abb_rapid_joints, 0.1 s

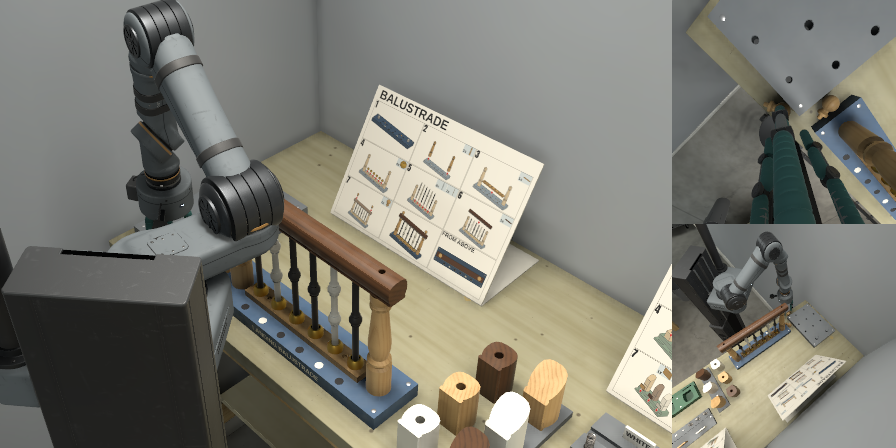R joints 49 -90 42 128 -4 6 -8, 400 89 938, 6 5 -100, 77 -64 2, 53. Torso joints 891. Base. Camera -885 -385 2083, 78 9 -63, 11 -99 -1
MoveAbsJ [48.7,-90.1,42.4,128.3,-4.1,5.8,-7.7], vmax, fine, tool0;
g_MoveTo 52.6;
Set_torso [891.3];
Set_base [0.0,0.0,0.0];

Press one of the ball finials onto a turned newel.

MoveAbsJ [49.8,-91.0,45.7,126.9,-5.3,3.2,-5.5], vmax, fine, tool0;
Set_base [0.0,0.1,0.0];
